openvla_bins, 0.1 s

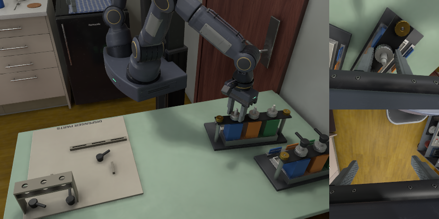R -464 -518 1407, -1 78 62, 47 55 -69, 110. L 254 18 1010, 0 79 62, -61 -49 62, 42. Base. Camera 775, 1 -78 -62

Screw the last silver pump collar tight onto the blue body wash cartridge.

128 128 128 128 128 128 255 128 128 128 129 98 105 97 128 128 128
